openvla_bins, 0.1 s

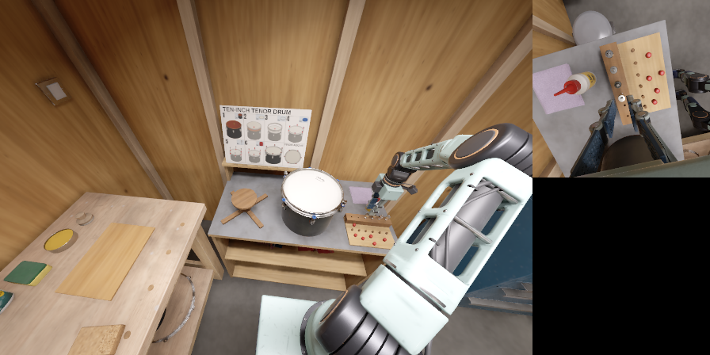R 490 144 823, 0 71 71, -11 70 -70, 25. Base. Camera 808, 0 -70 -71

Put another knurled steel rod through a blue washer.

127 132 132 128 128 128 46 128 128 128
